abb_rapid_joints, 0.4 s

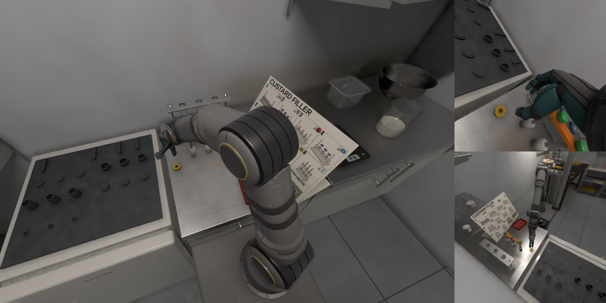R joints -20 17 0 113 1 10 -1, 511 181 132, 5 2 -100, 94 34 6, 41, tips 13 13 105, 20 66 105, 6 66 105. Torso joints 594. Base. Head -19 52. Camera 11 134 690, 59 -21 -78, -33 -94 0
MoveAbsJ [-20.4,16.9,-0.2,112.9,1.1,10.0,-1.0], vmax, fine, tool0;
g_MoveTo 40.7;
Set_thumb [12.8,12.8,104.7];
Set_index [20.0,65.8,105.1];
Set_middle [5.6,66.5,105.1];
Set_torso [594.3];
Set_base [0.0,0.0,0.0];
Set_head [-19.4,51.5];

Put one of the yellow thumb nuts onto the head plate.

MoveAbsJ [-20.1,28.6,0.2,114.6,1.4,-3.4,-1.3], vmax, fine, tool0;
g_MoveTo 40.5;
Set_thumb [12.9,13.0,104.5];
Set_index [19.9,65.8,105.1];
Set_middle [5.5,66.6,105.1];
Set_base [0.1,0.0,0.0];
